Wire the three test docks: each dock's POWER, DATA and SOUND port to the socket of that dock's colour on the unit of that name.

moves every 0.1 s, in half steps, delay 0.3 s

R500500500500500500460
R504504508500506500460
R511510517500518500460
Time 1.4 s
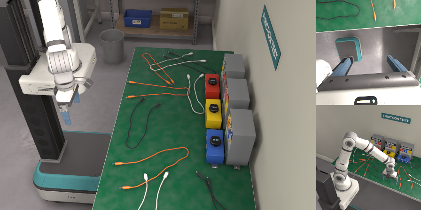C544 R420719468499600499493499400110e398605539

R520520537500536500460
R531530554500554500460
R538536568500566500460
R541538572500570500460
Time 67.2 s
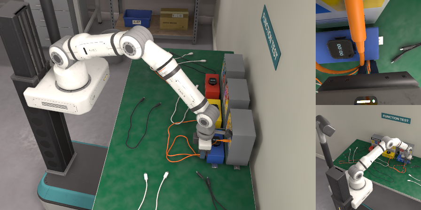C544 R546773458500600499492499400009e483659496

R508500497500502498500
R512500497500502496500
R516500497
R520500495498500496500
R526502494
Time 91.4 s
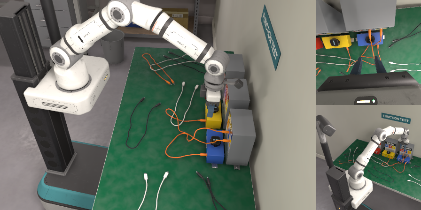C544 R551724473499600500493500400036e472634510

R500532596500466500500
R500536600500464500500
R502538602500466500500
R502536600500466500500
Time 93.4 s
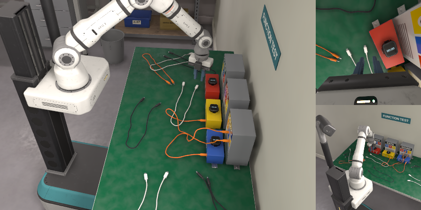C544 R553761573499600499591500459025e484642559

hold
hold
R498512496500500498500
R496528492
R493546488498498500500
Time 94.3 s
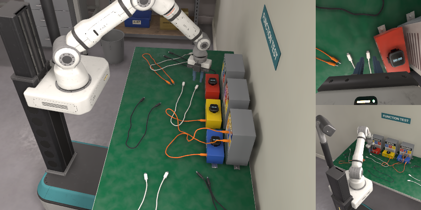C544 R552769574500600499592500462025e487647560

R500514500
R500506500
hold
R500502500
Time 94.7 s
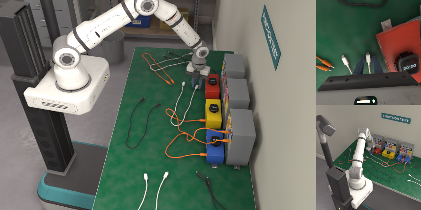C544 R551777573500600499592500462025e489651561

R500502500500500500475
hold
hold
hold
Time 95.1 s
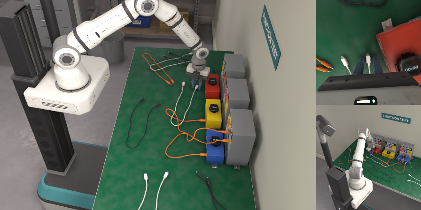C544 R551777573500600499592499462017e489651561

hold
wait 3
R496488498500506500500
R496470494500514500500
R497442480500530500500
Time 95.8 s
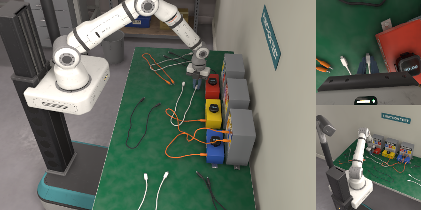C544 R552777573500600499592499462011e489651561

R496428462500546500500
R490438437500558500500
R487460417500564500500
R486484403500564502500
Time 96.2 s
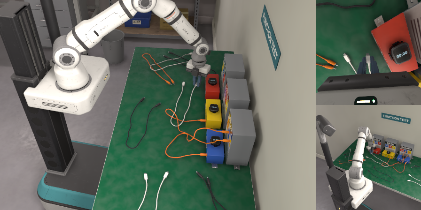C544 R551766569501600499582499443011e485643557

R486502399500560502500
R485510397500560500500
R483512397500560500500
R488514401498556500500
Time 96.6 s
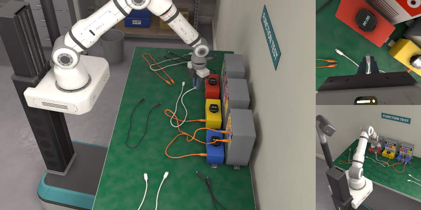C544 R548762549500600500547500412011e482638546

R494520408498550500500
R507530425498542500500
R517536445500530500500
R522532471500516500500
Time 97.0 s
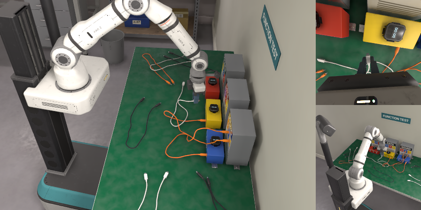C544 R545765528500600500507500400011e483638534

R519524489
R512512497
R504504500
hold
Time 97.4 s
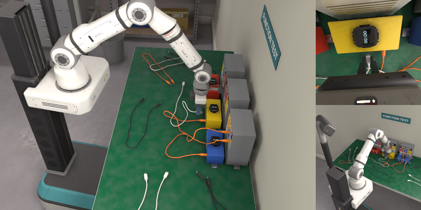C544 R549772520500600500492500400011e487645530

hold
R498500500500502500500
hold
R500498500
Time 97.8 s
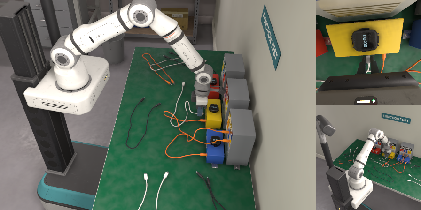C544 R550772520500600500492500400011e487646530

hold
hold
R506498500
R510498499500500498500
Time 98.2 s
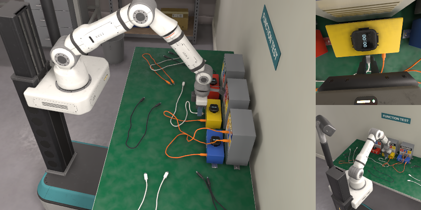C544 R550772520500600500491500400011e487646530

R512500499
R510500499
R510498499
R512498499
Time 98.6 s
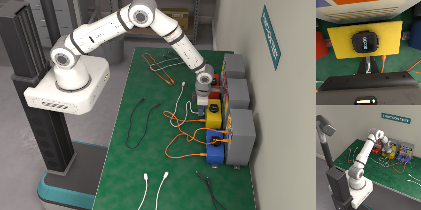C544 R551772520501600500491500400011e488647530

R514498499498500496500
R516498499
hold
hold
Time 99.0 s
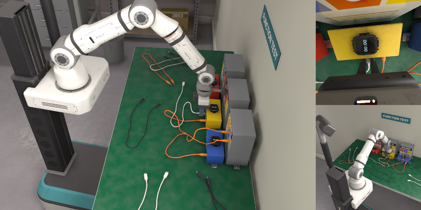C544 R552772520500600499491499400011e488648530

hold
R514498499
R518498499
R522498499500500494500
R526498498499500492500
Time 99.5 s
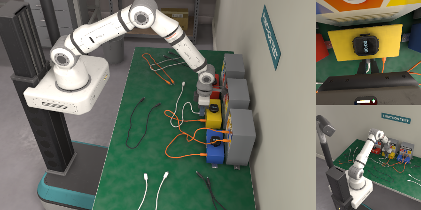C544 R552772520500600499491499400011e488648530

R530498498
R528498498499500490500
hold
R516498499500500494500
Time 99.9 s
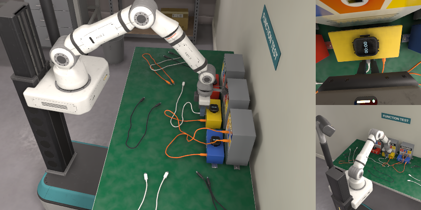C544 R553772520500600499491499400011e489649530

R506498500500500496500
R502498500500500498500
R498498500
hold
